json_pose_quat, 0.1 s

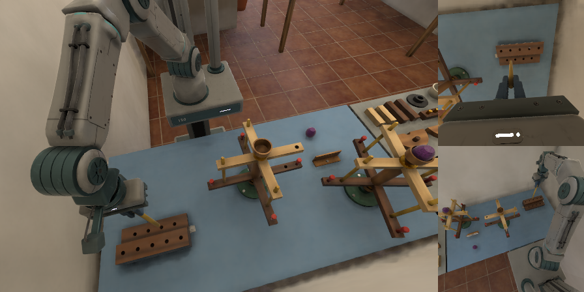R 599 -200 331, 1 -1 -100, 0 -100 1, 11. Base. Camera 767 -11 799, -53 9 -84, 24 97 -5
{"arm": {"position": [0.599, -0.200, 0.331], "rotation": [0.005, 1.000, 0.000, 0.004], "gripper": 0.011}, "base": [0.000, 0.000, 0.000]}

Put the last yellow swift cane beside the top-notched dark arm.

{"arm": {"position": [0.593, -0.146, 0.355], "rotation": [0.004, 1.000, 0.000, 0.002], "gripper": 0.000}}
